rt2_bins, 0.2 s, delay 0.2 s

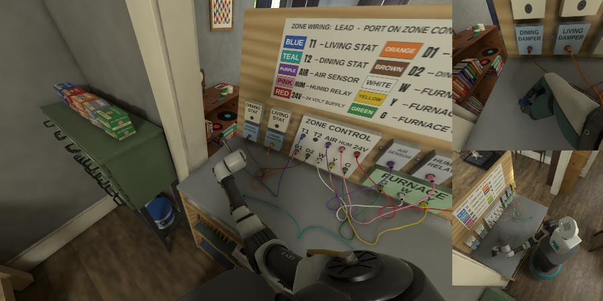R 627 -322 893, 59 19 -78, 30 -95 -1, 1, tips 15 34 125, 16 56 126, 6 44 68, -10 40 60, -21 39 55. Base. Head -25 39. Camera 84 -39 1473, 69 -32 -65, -42 -91 1

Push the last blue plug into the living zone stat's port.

0 115 116 151 134 127 117 255 129 131 127 129 125 126 128 128 126 128 129 127 128 128 127 128 128 128 128 128
